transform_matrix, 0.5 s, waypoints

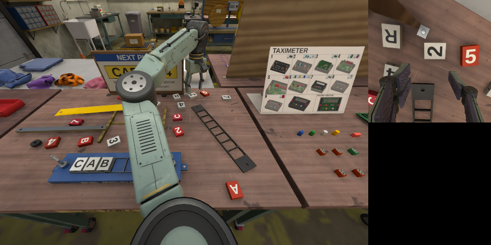R 841 -55 78, -1 0 -100, 44 -90 0, 64. Base. Head 0 45. Camera 237 0 421, 71 0 -71, 0 -100 0
matrix: 0.896 0.445 -0.005 0.841 0.445 -0.896 -0.003 -0.055 -0.006 0.000 -1.000 0.078; gripper: 0.064
base: 0.000 0.000 0.000
head: -0.002 0.783

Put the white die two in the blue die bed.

matrix: 0.895 0.446 0.003 0.870 0.446 -0.895 -0.002 -0.054 0.002 0.003 -1.000 0.062
